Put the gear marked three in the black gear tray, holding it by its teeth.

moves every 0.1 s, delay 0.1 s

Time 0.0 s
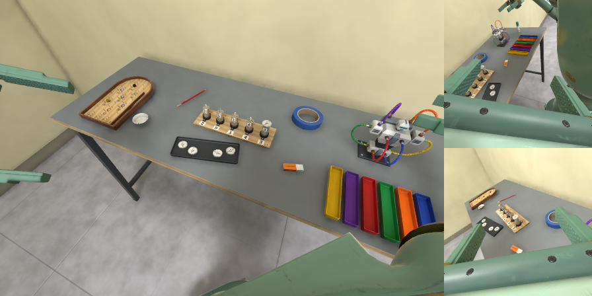C551 R595556322440524577580511559110e605588228 L446541294595530507494541409110e373563233

hold
R494502504499500499500
R484506510497501497500
R475510516495502495500
R468513521493502494500
R465514523493502494500
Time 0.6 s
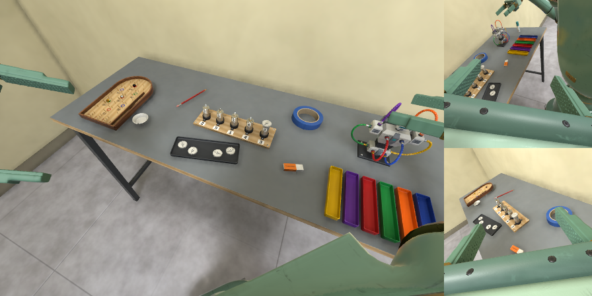C551 R587559328443531576582510557110e607588230 L446542294595530507494541409110e373563233

R464515524493503494500
R464516524493503493500
R464517524492502493500e517489535
R464519524492502493500e516487542
R465520525492503493483
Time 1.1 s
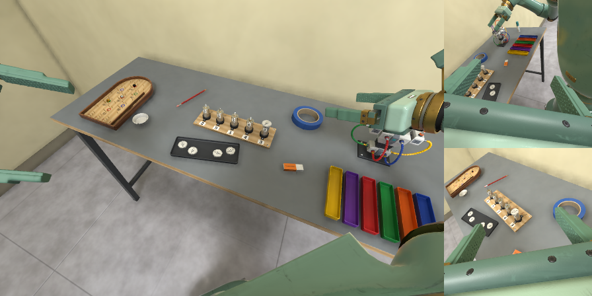C551 R566569342451549572585508552110e615583244 L446542294595530507494541409110e373563233

R467521524492503493500
R467522524493502493481
R468524524493502493500
R471526524492503494483e497477553
R475529524492503494500e489486547
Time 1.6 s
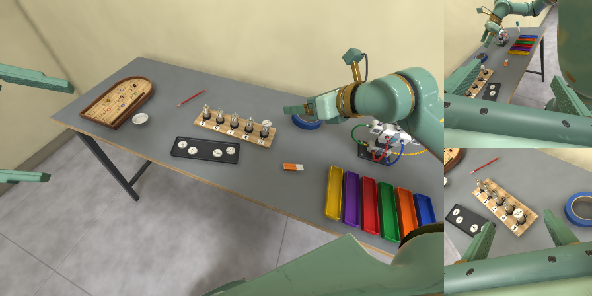C551 R548581356461564566588504548063e621571272 L446541294595531507494541409110e373563233

R479531523493502493500e481500540
R485528518494502494500e479510528
R489524513495501496500
R494514507497500498500
R498505502
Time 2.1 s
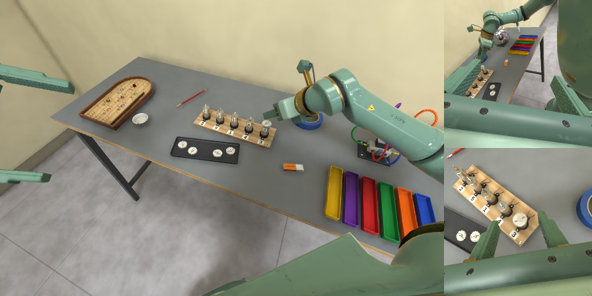C551 R538597366471575559590500544060e612571291 L446542294595530507494541409110e373563232

hold
hold
R500501500500501500485
R498507504
R496514509
R495522510
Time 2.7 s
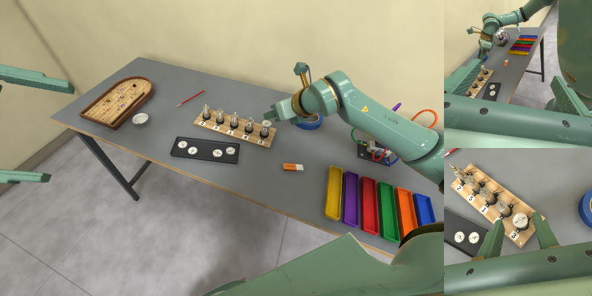C551 R538599367471576559590500543045e610573292 L446542294595530507494541409110e373563233

R495525509501500500500e494506502
R497520506e499499503
R499513503e500498502
R500507500
hold
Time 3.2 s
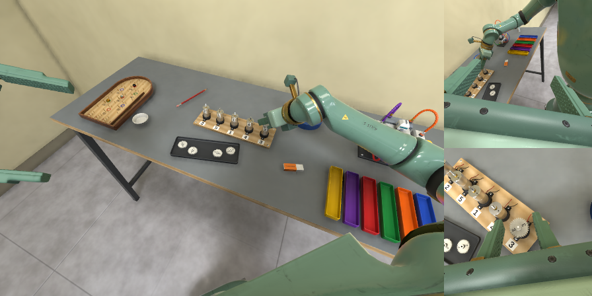C551 R536609371471575559590500544045e607575293 L446541294595530507494541409110e373563233

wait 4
R500499500
hold
hold
R500499499500500500460
R500499499500500500460
R500499500500500500460
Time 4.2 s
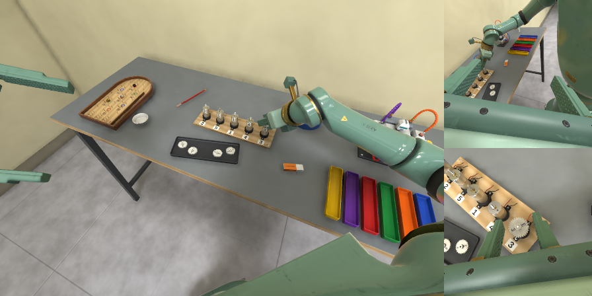C551 R536610371471575559590500544043e607575293 L446541294595530507494541409110e373563233

R501499501500500500490
R501499501500500500490
R501496500500500499490
R501492500
R501488500
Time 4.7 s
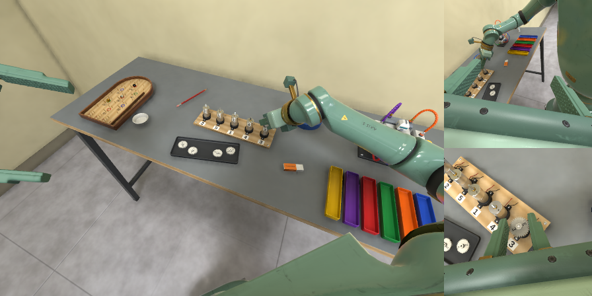C551 R536609371472576559590500544031e607575293 L446541294595530507494541409110e373563233

R499485500501501500500
R489485497501502500500e500485513
R478488494500503500500e500467526
R477491493499503500500e498456531
R480495494499502501500e496458527
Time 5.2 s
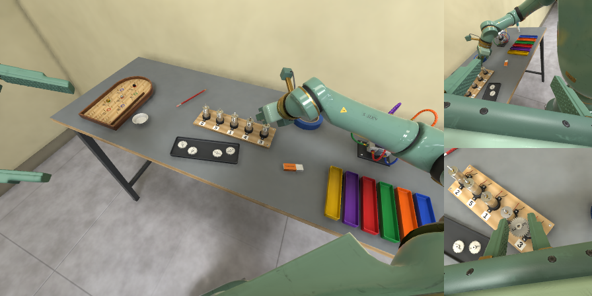C551 R530603370474575561591499541031e607567301 L446542294595530507494541409110e373563233

R482497494499502501500e491458526
R483498494499503500500e487459525
R483498493500503500500e482461523 L500499499
R479499492500503500500e474459525
R474500492499503499500e461456528
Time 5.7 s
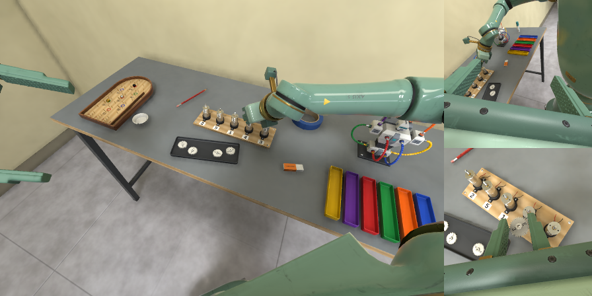C551 R520601367476575562593500536031e601544315 L446542294595530507494541409110e373563233

R471501492499504499500e456463525
R466503491500506499500e450474522
R460507488500506499500e442486520
R456513487500506499500e438495516
R458520488500506500500e441505511
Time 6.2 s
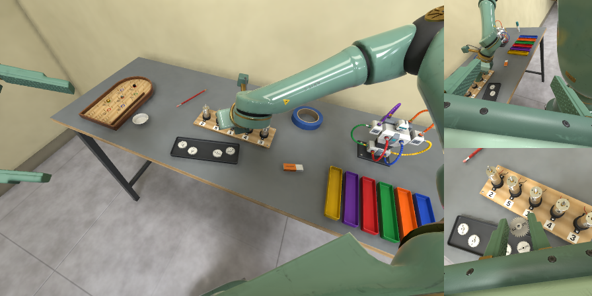C551 R501603362482575563596500528031e575528328 L446542294595530507494541409110e373563233

R466522490500505501500e449509505
R480522493500504500500e465509502
R491515496500503500500e480506500
R497508497
hold
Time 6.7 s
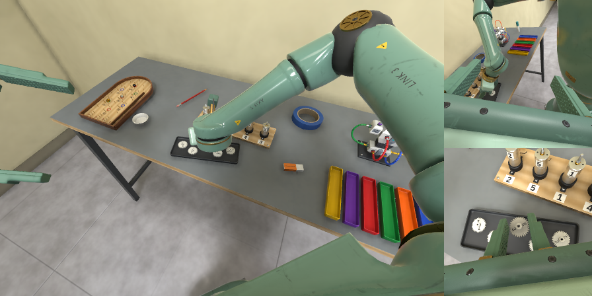C551 R486614358488575565598499519031e552531331 L446541294595530507494541409110e373563233

hold
hold
hold
R500507499e495500500
R500516499e487500499
R499520499500499501500e485500499
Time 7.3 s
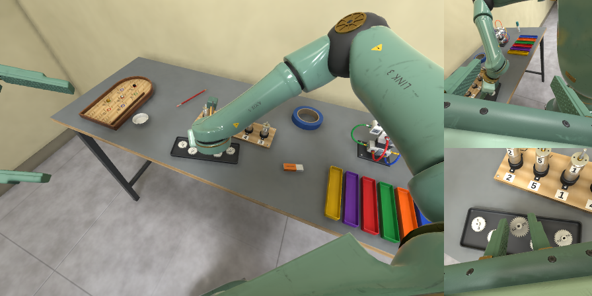C551 R486616357488576565598499519031e550532331 L446541294595530507494541409110e373563233

R500520499e486501499
R500514499e489502499
R500508499e493501499
Re496500499
hold
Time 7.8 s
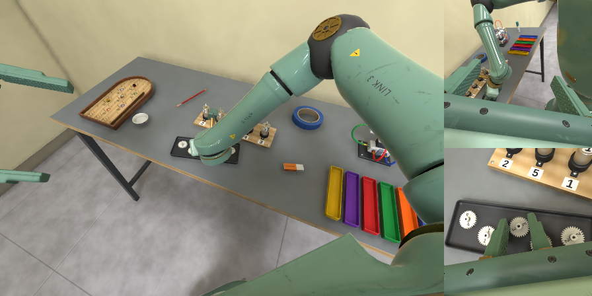C551 R485625357487575564598500519031e543532330 L446541294595530507494541409110e373563233

hold
hold
R500500500500500500510
R500500500500500500507
hold
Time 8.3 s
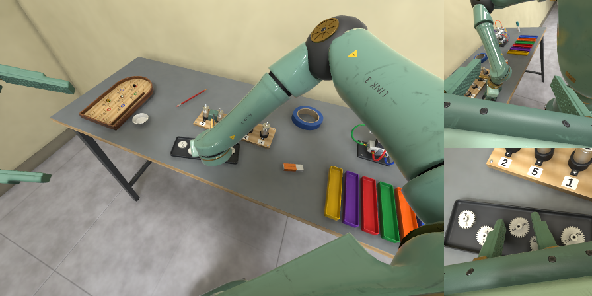C551 R485625357487575564598500519039e543532330 L446542294595530507494541409110e373563233

hold
R500498499
R500492499
R501484498500500500522
R502473494
R503465489500500500540
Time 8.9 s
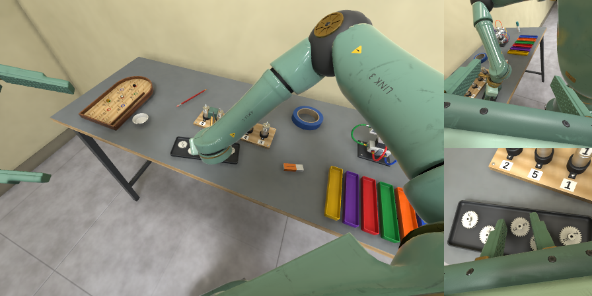C551 R485622357487576564598500520046e544530330 L446542294595530507494541409110e373563232

R504461483500500499540e505467496
R504461478500501499524e502466494
R504467478500501500500e502473494
R504476482
R503488490
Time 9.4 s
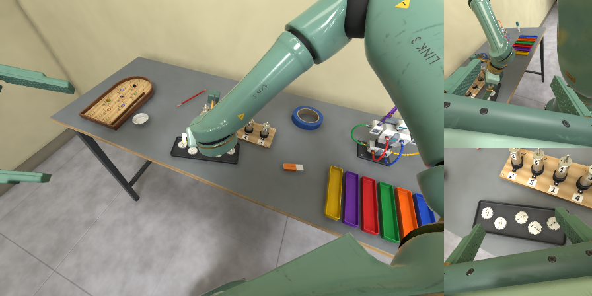C551 R487602347487575564598500519110e547513328 L446541294595530507494541409110e373563233

R501496497
hold
hold
hold
hold
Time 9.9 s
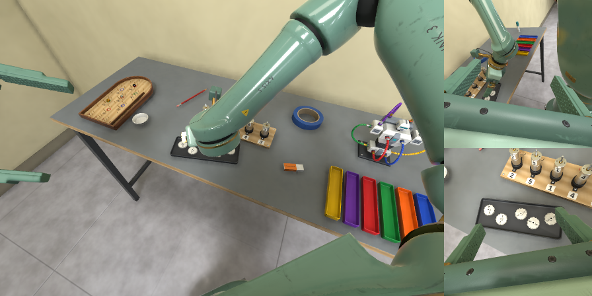C551 R488599345487576564598500519110e548511327 L446541294595530507494541409110e373563233

hold
hold
hold
hold
hold
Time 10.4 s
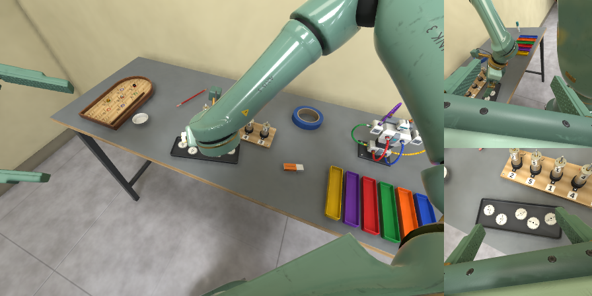C551 R488599345487576564598500519110e548511327 L446541294595530507494541409110e373563233

done
